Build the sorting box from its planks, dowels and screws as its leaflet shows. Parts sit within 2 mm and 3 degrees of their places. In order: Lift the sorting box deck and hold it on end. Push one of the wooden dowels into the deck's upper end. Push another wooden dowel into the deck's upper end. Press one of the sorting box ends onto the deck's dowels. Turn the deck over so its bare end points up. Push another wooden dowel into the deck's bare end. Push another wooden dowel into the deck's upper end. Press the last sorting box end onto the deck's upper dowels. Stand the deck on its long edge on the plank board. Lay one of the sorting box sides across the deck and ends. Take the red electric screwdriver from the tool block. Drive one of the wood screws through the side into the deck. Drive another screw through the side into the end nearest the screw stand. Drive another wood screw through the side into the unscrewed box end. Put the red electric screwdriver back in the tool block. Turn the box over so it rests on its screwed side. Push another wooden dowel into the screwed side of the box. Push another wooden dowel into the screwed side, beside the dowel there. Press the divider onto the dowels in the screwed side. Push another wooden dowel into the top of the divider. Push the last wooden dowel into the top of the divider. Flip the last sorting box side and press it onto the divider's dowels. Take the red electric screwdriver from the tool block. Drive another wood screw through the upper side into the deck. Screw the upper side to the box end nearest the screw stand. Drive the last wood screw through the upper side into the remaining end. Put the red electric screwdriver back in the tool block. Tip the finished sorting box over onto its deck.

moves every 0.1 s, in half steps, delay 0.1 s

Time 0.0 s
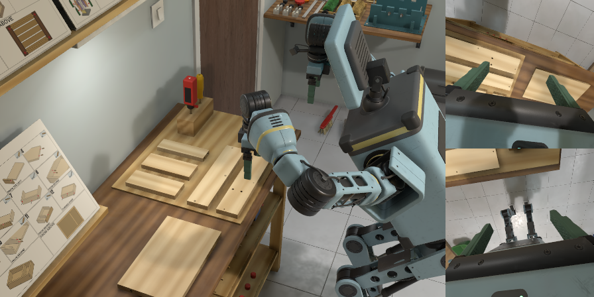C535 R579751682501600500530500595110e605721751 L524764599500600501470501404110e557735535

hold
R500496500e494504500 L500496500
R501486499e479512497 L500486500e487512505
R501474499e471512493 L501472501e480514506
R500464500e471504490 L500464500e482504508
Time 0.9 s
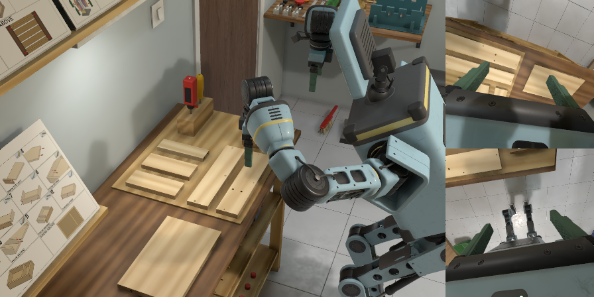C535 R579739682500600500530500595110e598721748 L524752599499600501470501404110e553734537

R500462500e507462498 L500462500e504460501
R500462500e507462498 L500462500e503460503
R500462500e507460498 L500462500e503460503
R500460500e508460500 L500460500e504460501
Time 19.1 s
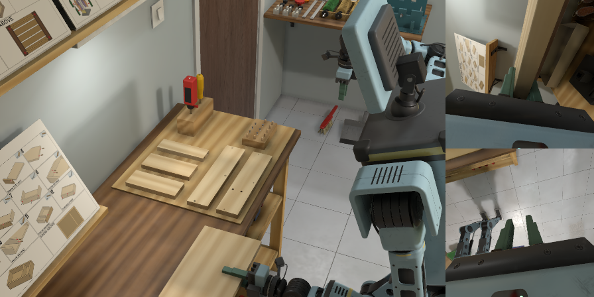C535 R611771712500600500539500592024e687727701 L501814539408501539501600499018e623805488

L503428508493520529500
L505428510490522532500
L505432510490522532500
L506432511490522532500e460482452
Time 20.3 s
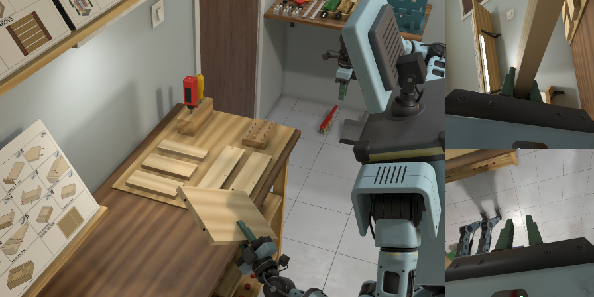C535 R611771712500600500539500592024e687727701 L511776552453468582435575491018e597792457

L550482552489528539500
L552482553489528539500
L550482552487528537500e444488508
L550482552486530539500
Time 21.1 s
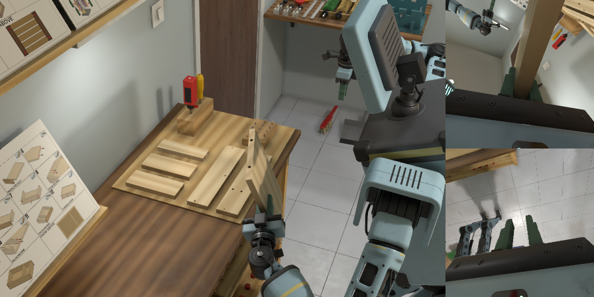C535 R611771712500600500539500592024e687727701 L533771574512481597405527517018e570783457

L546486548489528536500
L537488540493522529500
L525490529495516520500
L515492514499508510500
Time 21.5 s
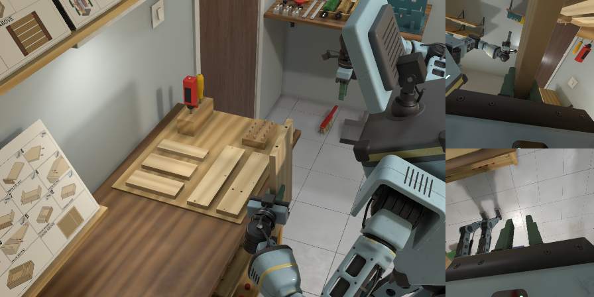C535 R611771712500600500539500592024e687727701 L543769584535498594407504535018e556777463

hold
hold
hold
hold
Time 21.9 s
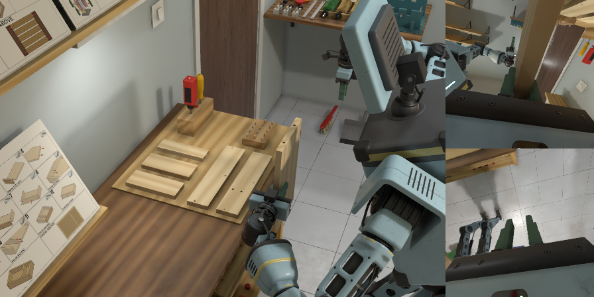C535 R611771712500600500539500592024e687727701 L545769585539501592408500539018e553776464

hold
L500496503
hold
L501496501
L501496501
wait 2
B502501500
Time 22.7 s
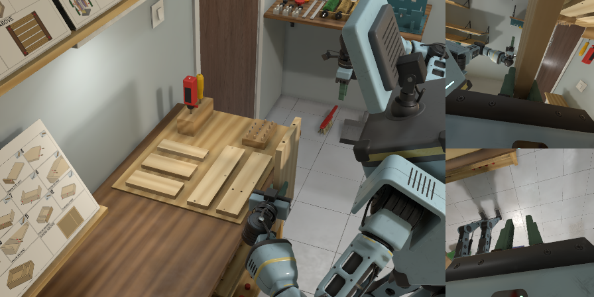C535 R611771712500600500539500592024e687727701 L545768586538501592408500538018e553776465

B509505500
B519512500
B530519501
B539524501
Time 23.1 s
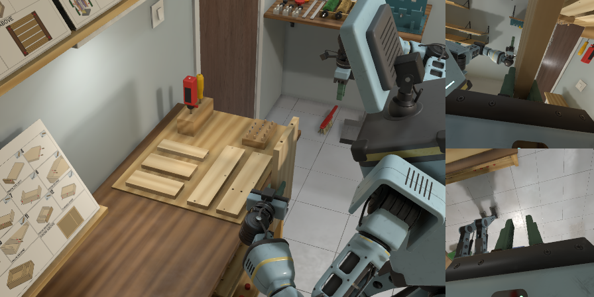C535 R607771712499600500539501592024e683727700 L541768586539501592408500539018e549776464

B546529501
L497498500504500498500 B551532500
L499498499 B553533501
B555534501
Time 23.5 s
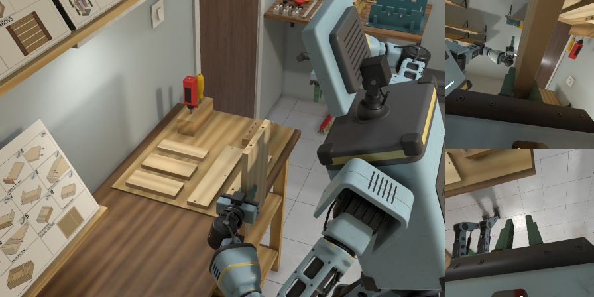C535 R584771708500600500538500592024e660727697 L518768582538501592408500538018e527777460

L501496501504500498500 B555534501
B552532501
B547530501
B540526500
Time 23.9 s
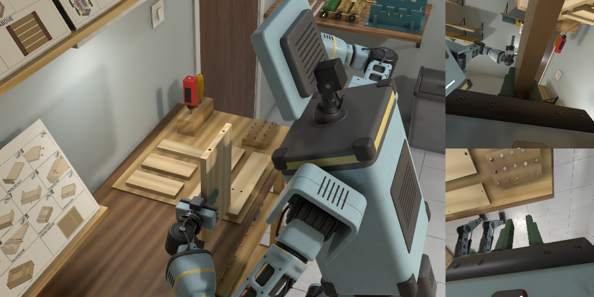C535 R559771704500600500538500592024e632727692 L493769577538500592408500538018e500777456

L506494500 B532520500
B523514501
B513508501
hold
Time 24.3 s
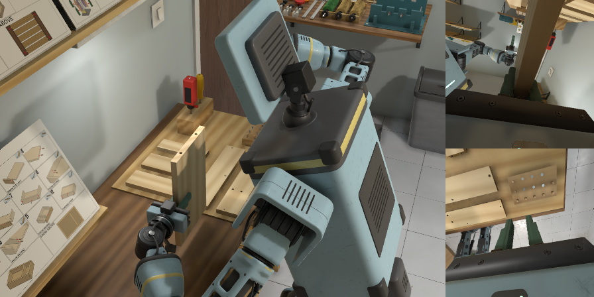C535 R539771700500600500538500592024e615727690 L474769574538500593407500538018e483777453

hold
R506516500 L507508498 B500500500
R501536499 L501522496
R500560497 L497534494
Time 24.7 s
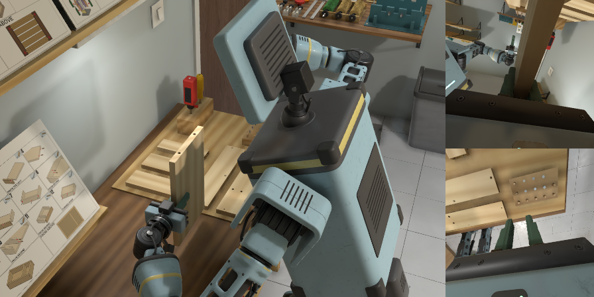C535 R538772700500600500538500593024e614727689 L473769573538500593407499538018e483777452

R503576497 L501536496501502499500
R506584497 L506532497
R504582496 L503522500
R503566497 L500516500
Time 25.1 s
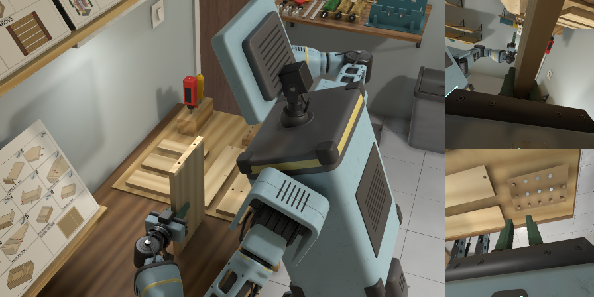C535 R538788699500600500538500593024e614727689 L472777572539500592408500539018e485780452

R503546497501502501500 L500510500
R501522499 L501502499
hold
R500500500
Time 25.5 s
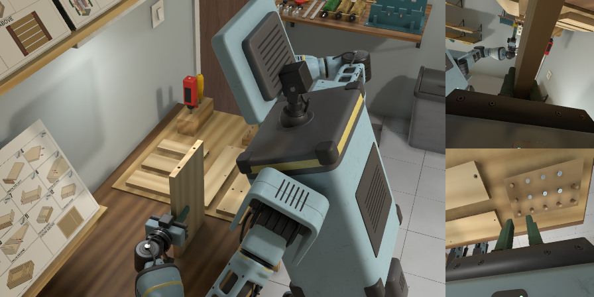C535 R538798699500600500539500592024e614727689 L472780572539500592408500539018e486781453

hold
R500502500
R500512500
R499524499
R499538499 L501500501
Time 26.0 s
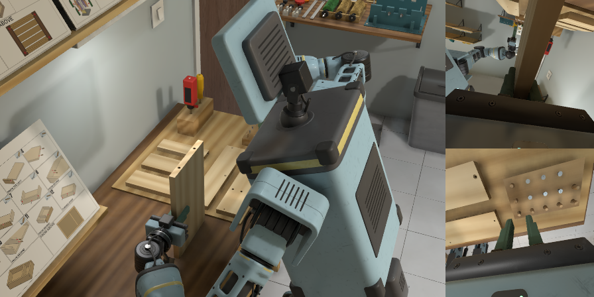C535 R538799699499600500539500592024e614727689 L472780572538500592408500538018e486781453

R499546499501498499500
R500540500
R500526500500500500500 L500500500
R500512500
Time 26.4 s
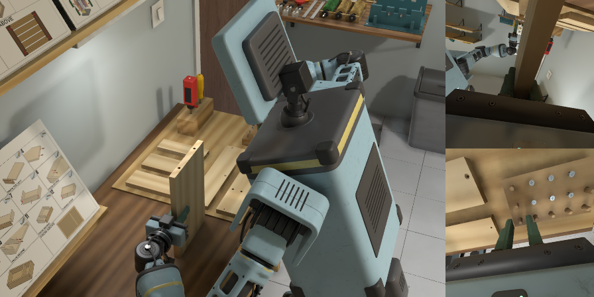C535 R538808698500600500538500593024e611728690 L472780572538499592408500538018e486782453

hold
hold
hold
hold
R500500500500500500476
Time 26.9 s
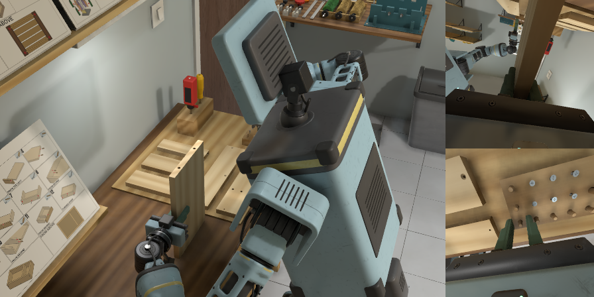C535 R538810698500600500538500592024e610728690 L472780572539499592408500539018e486782453

hold
hold
hold
R500496500
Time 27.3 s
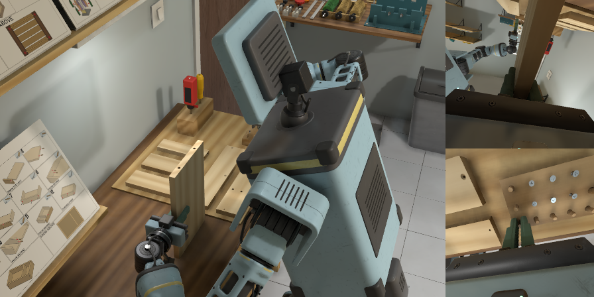C535 R538810698500600500538500592006e610728690 L472780572538499592408500538018e486782453

R500484500
R500470500
R498452496
R492436488
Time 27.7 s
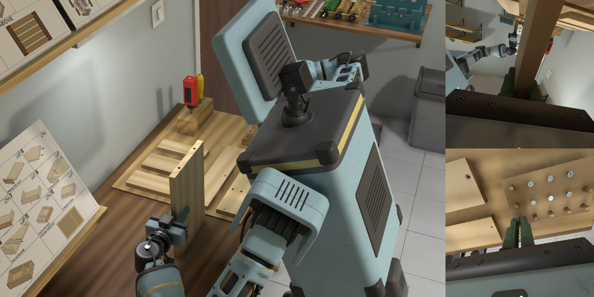C535 R538805698500600500538500592006e611728690 L472780572538499592408500538018e486782453

R480428468
R473428450
R465430438
R462428432
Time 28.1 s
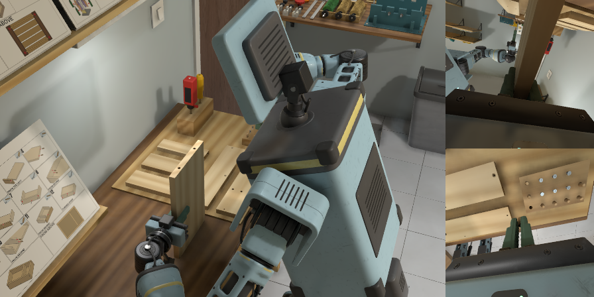C535 R533790690500600501538499592006e611727690 L472780572538499592408500538018e487782453

R461428431
R461428431
R459428432e437486518
R461428431e433476514 Le499496499
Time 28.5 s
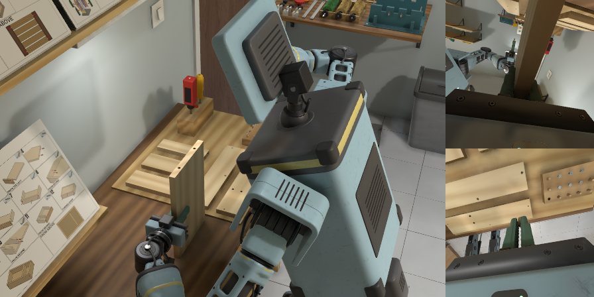C535 R525774675500600501538499592006e601726693 L472780572538499592408500538018e486782453

R461428431e425468513
R462430432
R461428431
R461428431
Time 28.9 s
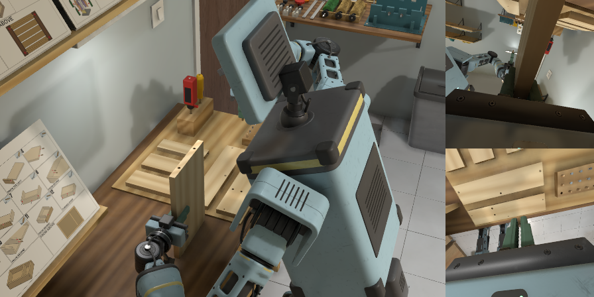C535 R517758660500600501538499592006e586720696 L472780572538499592408500538018e486782453

R461428431
R461430431
R459434429e418446476
R459442427e420446469
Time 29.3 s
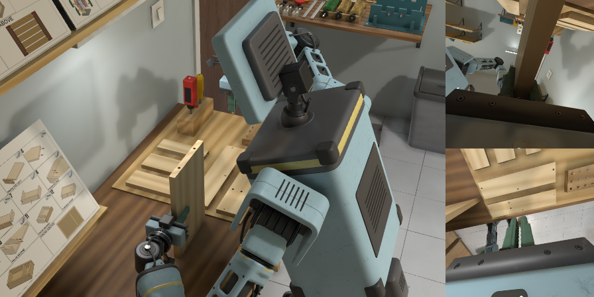C535 R508743645500600501538499592006e567711694 L472780572538499592408500538018e486782453

R460450422e419452463
R459456418e425454460
R457464417499498501500
R457472414
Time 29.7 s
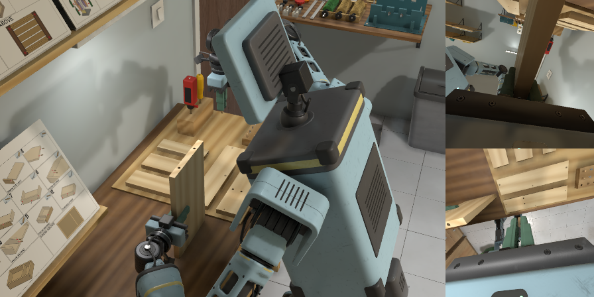C535 R499732628501600501538499592006e549699686 L472780572538498592408500538018e486782453

R457480411 L500502500
R456488410e430470438
R455494407e434472433
R457498405e435476426
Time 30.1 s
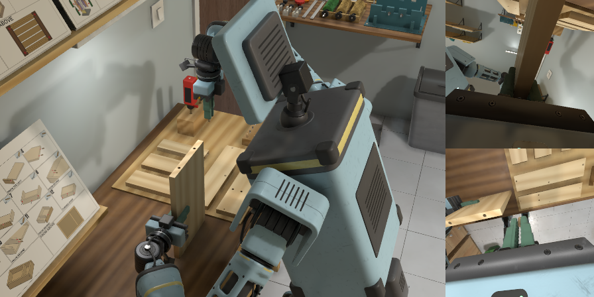C535 R490728609501600500538499593006e533692673 L472780572539498592408500539018e486782453

R455500404e439480422
R455500404
R458500407
R458506412
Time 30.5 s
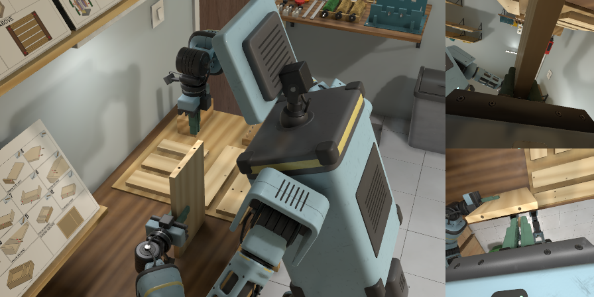C535 R481728588501600501538499593006e519688656 L472780572539498592408500539018e486782453

R466516431
R475524450
R488526472
R494522489
